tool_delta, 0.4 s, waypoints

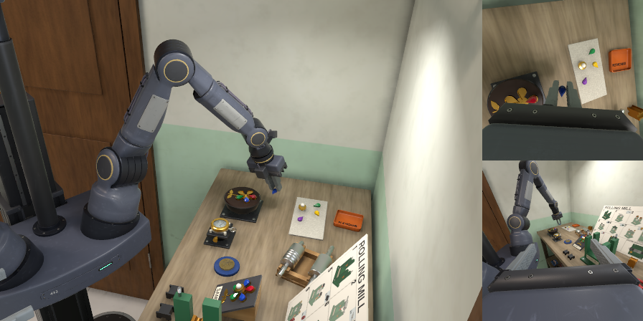R -394 598 527, 69 7 72, 72 1 -70, 110. L 122 775 1131, 34 93 15, 81 -21 -55, 15. Camera 876, 1 52 86, 100 -2 0

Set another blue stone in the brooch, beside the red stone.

R500500500500500500500 L492427484524493503497
